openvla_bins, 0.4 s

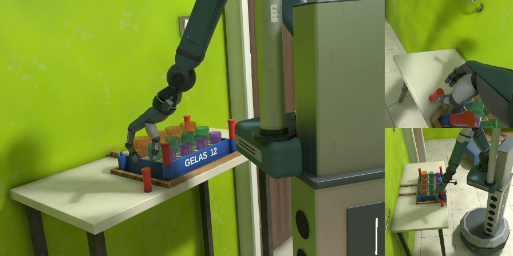R -129 77 1118, 5 99 14, -94 0 33, 33, tips 15 23 125, 21 71 125, 4 71 125. Base. Camera 411, -8 -97 -22

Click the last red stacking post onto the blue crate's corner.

131 154 132 128 128 128 88 128 128 128 128 128 128 128 128 128 128 128 128
